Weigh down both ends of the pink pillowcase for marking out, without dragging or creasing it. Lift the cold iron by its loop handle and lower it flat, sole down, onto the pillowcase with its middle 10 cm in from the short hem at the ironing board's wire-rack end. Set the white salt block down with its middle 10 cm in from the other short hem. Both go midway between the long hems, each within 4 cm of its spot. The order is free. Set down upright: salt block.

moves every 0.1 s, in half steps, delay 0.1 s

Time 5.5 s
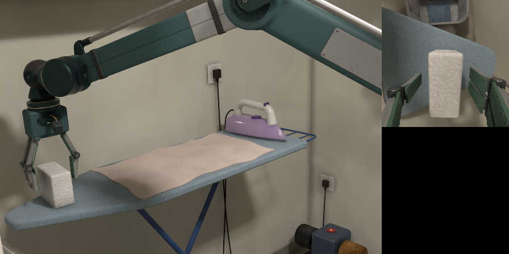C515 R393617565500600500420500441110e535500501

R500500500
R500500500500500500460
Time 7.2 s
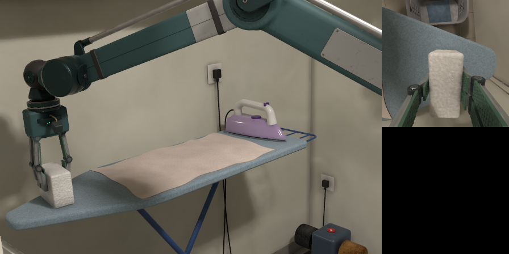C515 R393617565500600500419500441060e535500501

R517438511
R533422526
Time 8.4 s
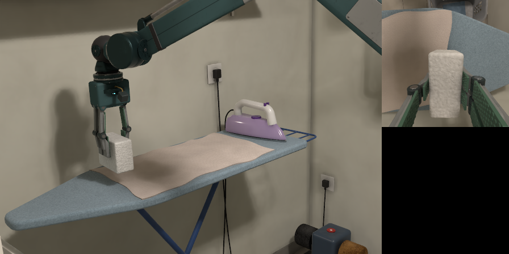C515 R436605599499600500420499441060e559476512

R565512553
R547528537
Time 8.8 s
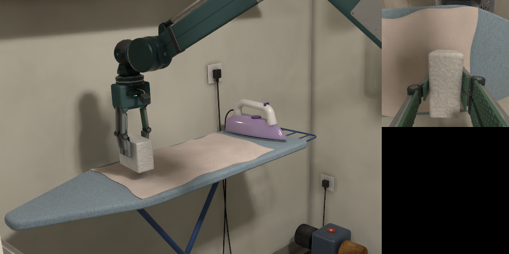C515 R449611609500600500419500441060e565474517

R498506499
R498494499500500500500
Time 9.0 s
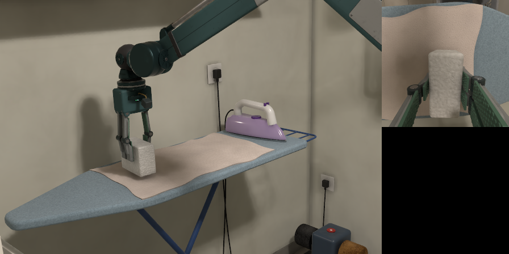C515 R449614610500600500419500441060e565476518

hold
hold
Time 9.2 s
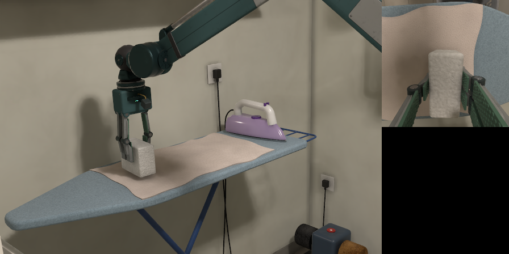C515 R449614610500600500419500441060e564476519

R501490498
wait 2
R501490498
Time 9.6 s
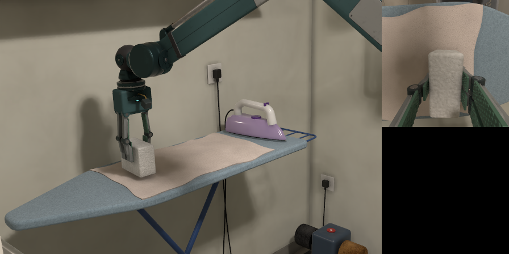C515 R449614610500600500419500441060e564476518

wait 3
R503492500
R503496500
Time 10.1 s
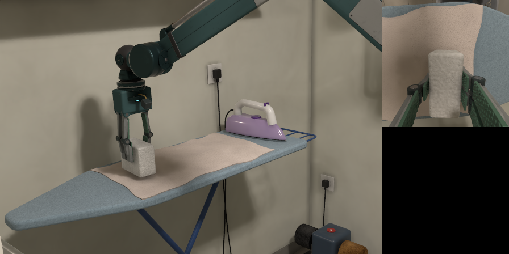C515 R449614609500600500419500441060e564476518

R500500500
R500502500
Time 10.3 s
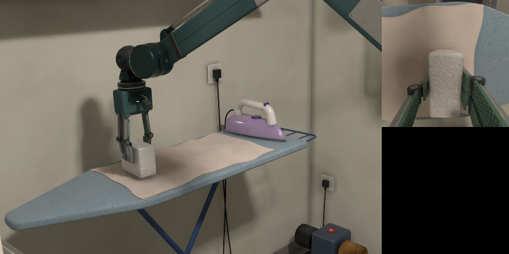C515 R449615609500600500419500441060e564476519

R501500498
R501498498
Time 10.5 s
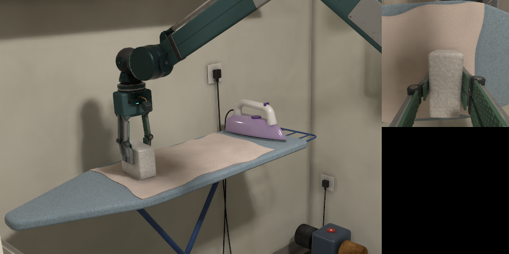C515 R449616610500600500419500441060e564476519

R500498500
R500498500
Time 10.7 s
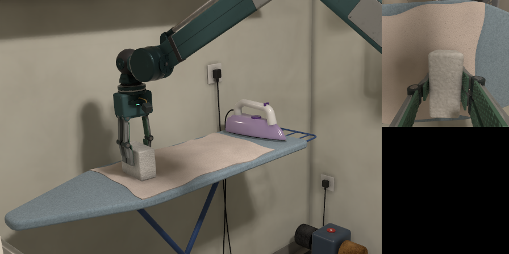C515 R449617609500600500419500441060e564477519

R500490500
hold
hold
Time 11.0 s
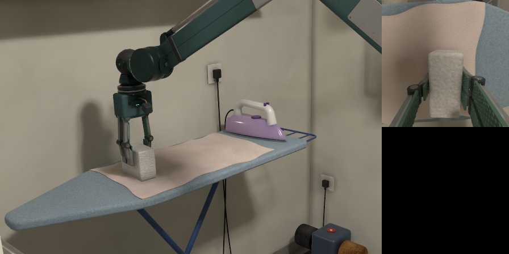C515 R449617609500600500419500441060e564477519

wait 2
R501490498
R501500498500500500540
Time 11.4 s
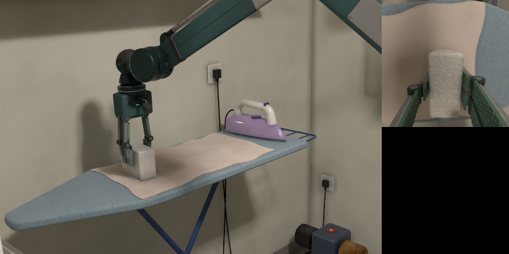C515 R449617610500600500419500441060e564477519

R501500498500500500540
R500500500500500500540
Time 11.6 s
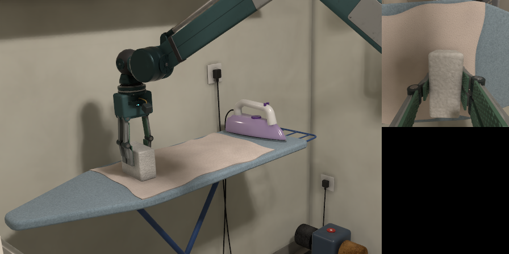C515 R449617609500600500419500441060e564477519

R500500500500500500540
R500500500500500500540
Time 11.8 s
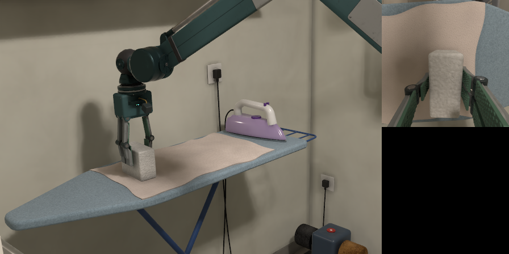C515 R449617609500600500419500441076e564477519

R500500500500500500524
hold
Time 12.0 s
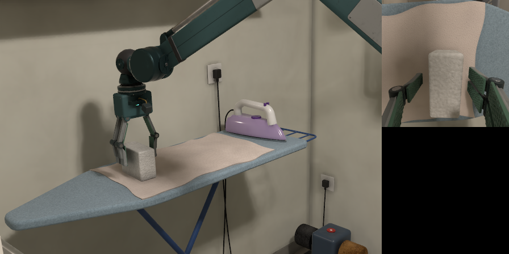C515 R449617609500600500419500441110e564477519

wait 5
R499502502
hold
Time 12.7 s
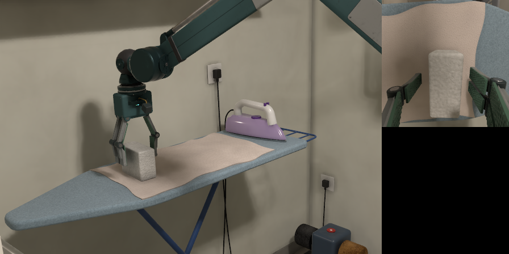C515 R449617609500600500419500441110e564477519

hold
hold
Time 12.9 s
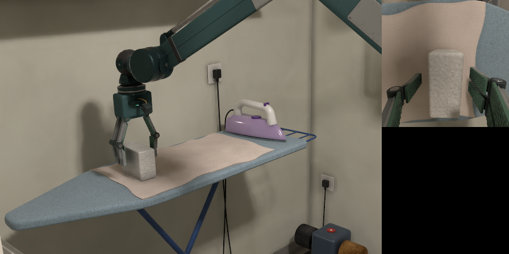C515 R449617610500600500419500441110e563477519

hold
R500476500
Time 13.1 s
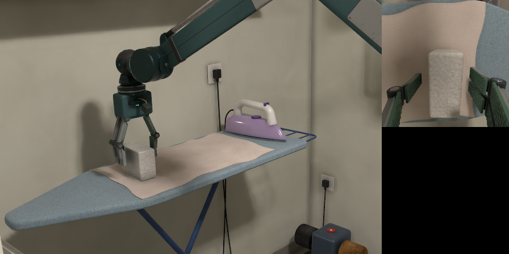C515 R449617610500600500419500441110e563477519

R502450501
R508426503
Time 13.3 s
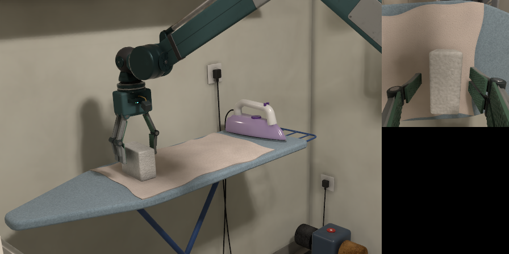C515 R449613610500600500419500441110e564476519

R515416514
R539426535
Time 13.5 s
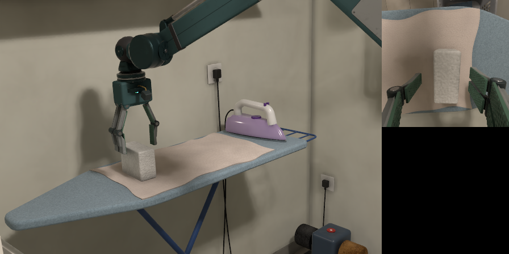C515 R450605610500600500419500441110e566474517

R561452558500500500480
R574476570
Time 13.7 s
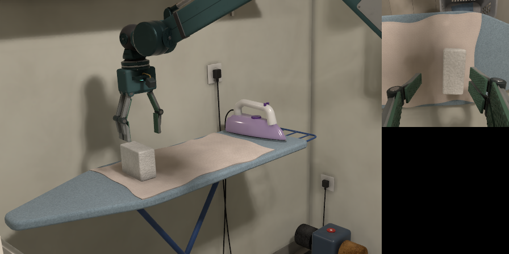C515 R455597615500600500420500441110e570470517

R579486571
R579490574
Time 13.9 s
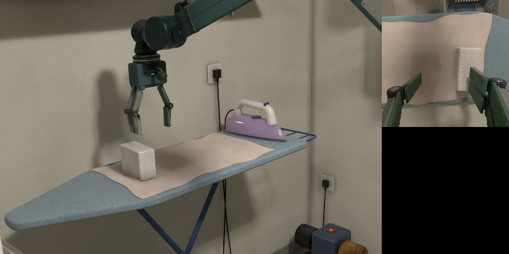C515 R464595623500600499420500441110e574468520

R581488575501498498500
R579490574
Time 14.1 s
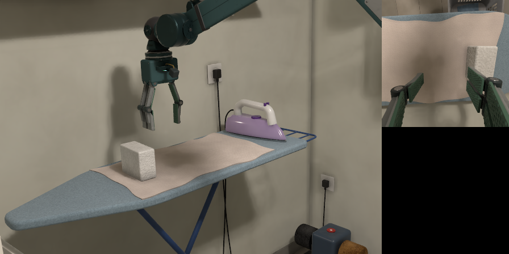C515 R473594631499600499420499440093e578467523

R579490571
R579490571
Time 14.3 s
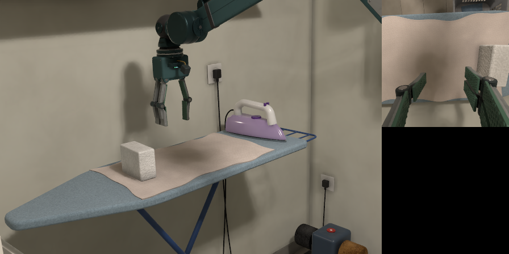C515 R481593639500600499420499440090e582467526

R579490574
R579488574501498498500
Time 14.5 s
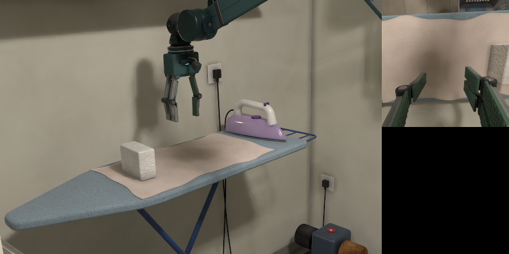C515 R490591647500600499420499440090e586467529

R579488571
R579490571
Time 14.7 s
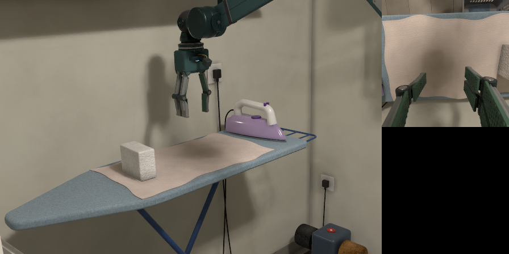C515 R499590656500600499421499439090e590467532

R579490574
R579490574503498500500
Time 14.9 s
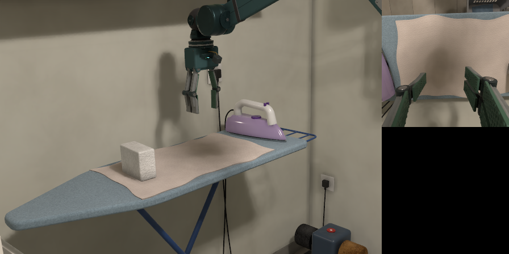C515 R508589664500600499421499439090e593468536

R578490573
R578490573
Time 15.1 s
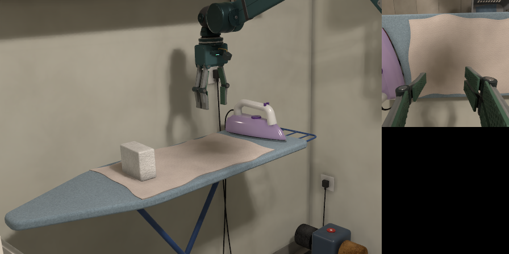C515 R517588672499600499421499438090e597469539

R578490573
R579490571
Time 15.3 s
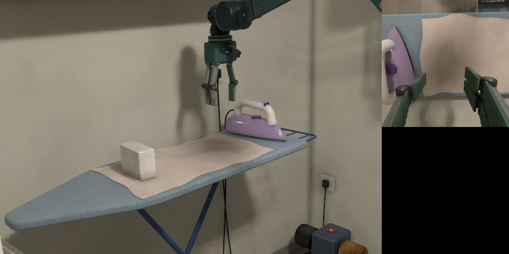C515 R526586680499600499421499438090e600471543

R579490571503498500500
R579492574
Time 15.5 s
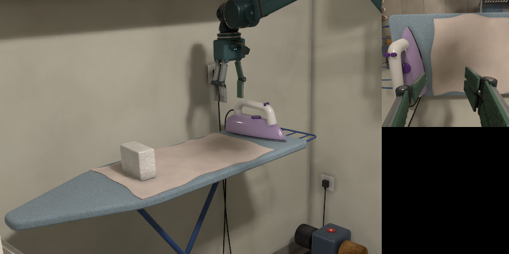C515 R535585688499600499422499438090e603473547

R576492572
R573500569502498497500
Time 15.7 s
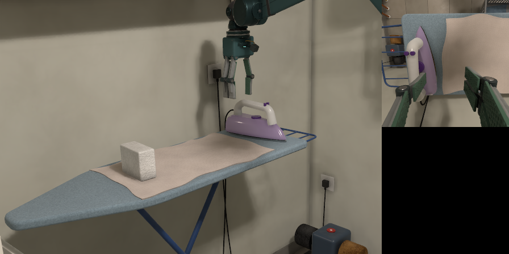C515 R543584696499600499422498437090e607476551

R569504561
R552508548
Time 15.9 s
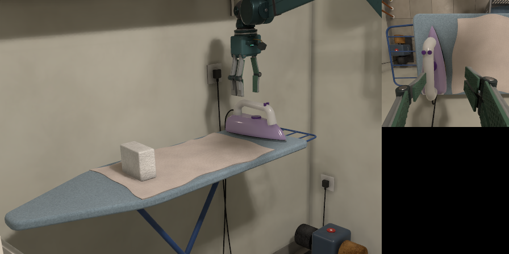C515 R552584704500600499423499437090e609480556

R535506533
R515504517
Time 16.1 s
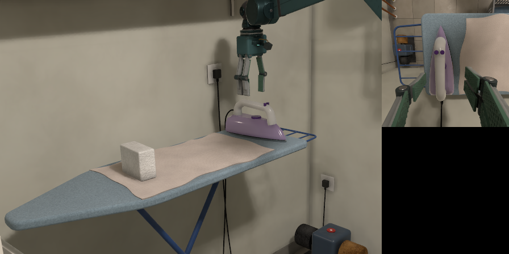C515 R557585709500600499423499437090e612483559

hold
R498500499
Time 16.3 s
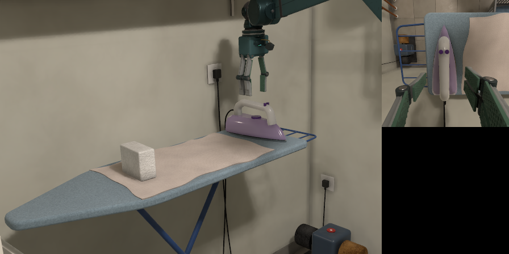C515 R558585710500600499423499437090e612484561

hold
R500500500
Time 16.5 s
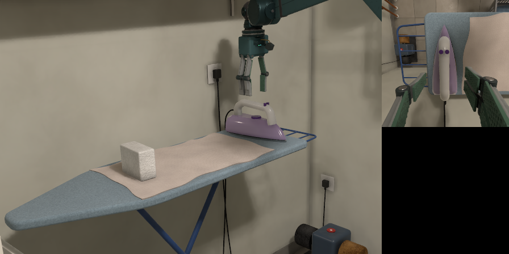C515 R558585710500600500423500437090e612484560

hold
R500510500
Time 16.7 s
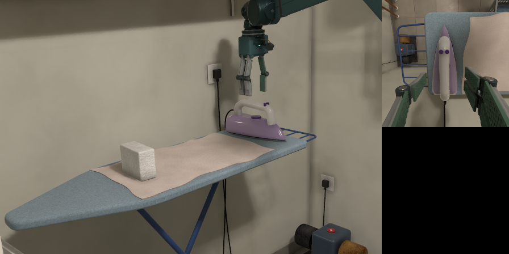C515 R558585710500600500423500437090e612483560

R499526502
R499542504500498500500
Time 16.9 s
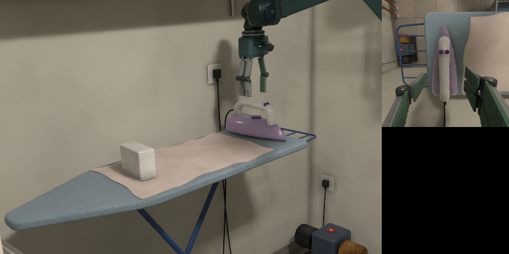C515 R558587710500600500423500437090e612484560

R501552506500496500500
R500552503500496500500
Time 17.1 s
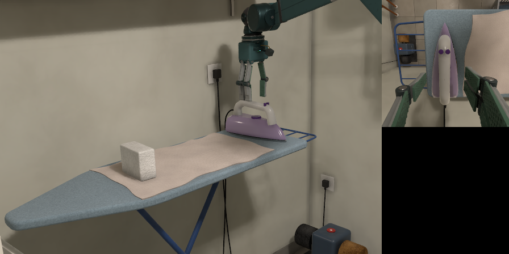C515 R558592711500600500423500436090e612485561

R499548502
R500538500500498500500
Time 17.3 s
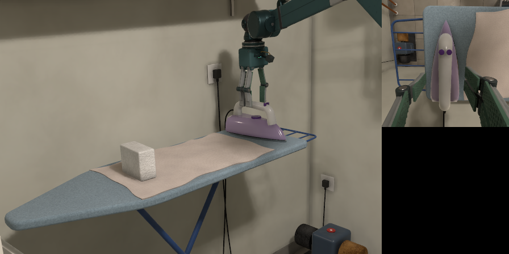C515 R558598711500600500424500435090e612487563

R500526500
R501514498
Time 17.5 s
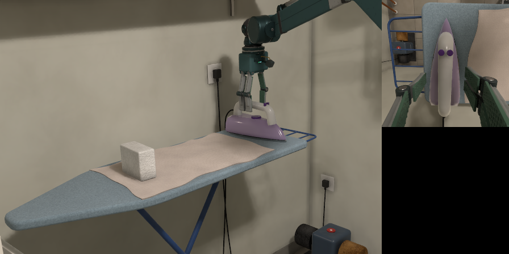C515 R558602711500600500425500434090e611488563

R500506500
hold
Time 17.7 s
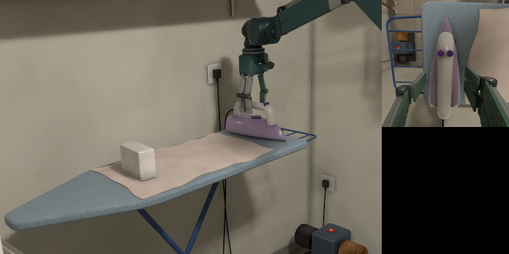C515 R558603711500600500425500434090e611488564

R500498500500500500460
R500500500500500500460
R500500500500500500460
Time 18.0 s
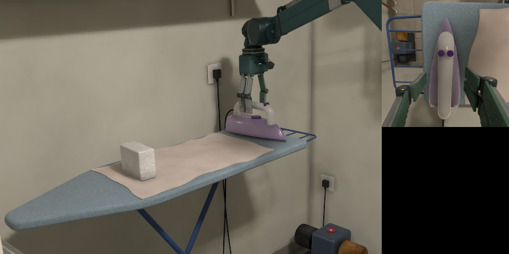C515 R558603711500600500425500434090e611489564

hold
R500500500500500500460
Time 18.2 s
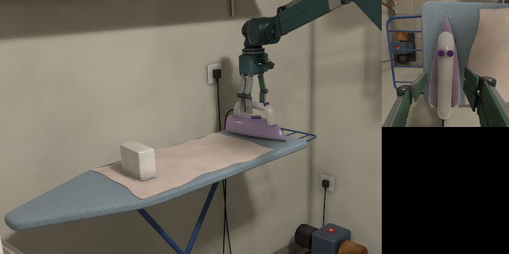C515 R558603711500600500425500434080e611489564

R500500500500500500460
R500500500500500500460
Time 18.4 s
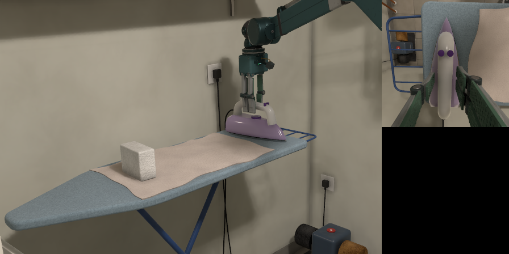C515 R558603711500600500425500434050e611489564

R500500500500500500460
R500500500500500500464
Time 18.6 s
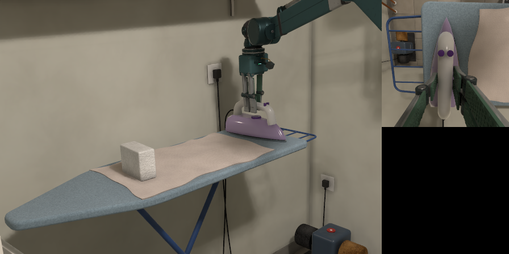C515 R558603711500600500425501434028e611489564

hold
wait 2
R498486499
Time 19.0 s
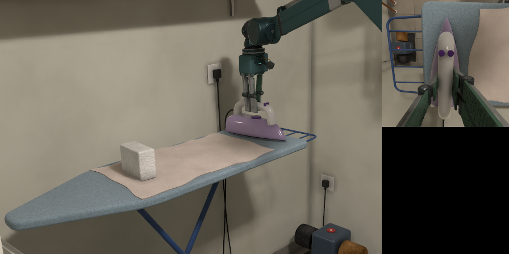C515 R558603711500600500425500434028e611489564

R497470498
R492446491
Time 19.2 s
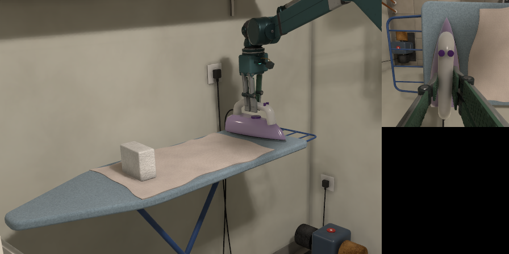C515 R558602711500600500425500434028e611488564

R481436482
R458440463
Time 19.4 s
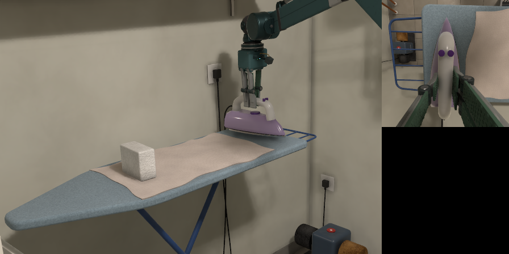C515 R557597710500600500425500434028e611487563

R436460448500500500500
R424478438
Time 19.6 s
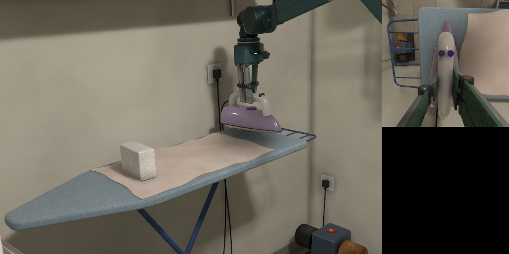C515 R551592705500600501424500435028e610483559

R425490440
R427490438
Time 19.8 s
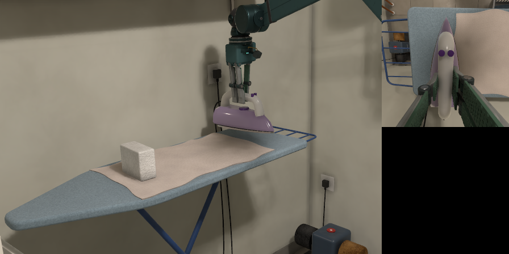C515 R543591699501600501424501435028e607480555

R427490438
R428496439
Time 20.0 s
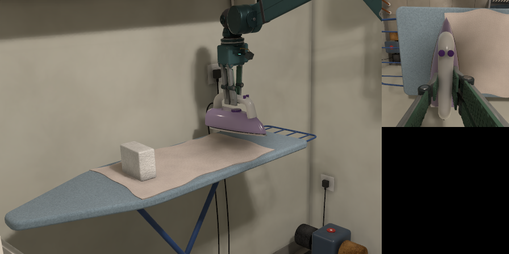C515 R534591692500600501424501434028e604477551

R432502444
R451516459
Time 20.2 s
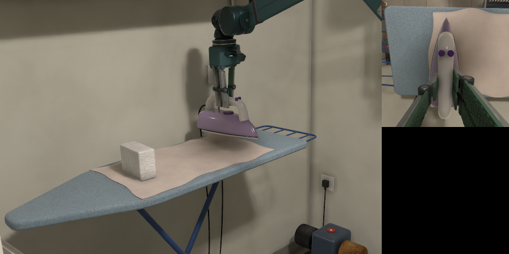C515 R526592685500600501424501435028e601475548

R468528473
R486528489
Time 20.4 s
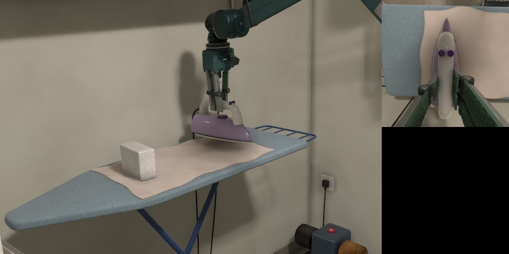C515 R521595681501600501425501434028e598475546

R495518496
R503506500
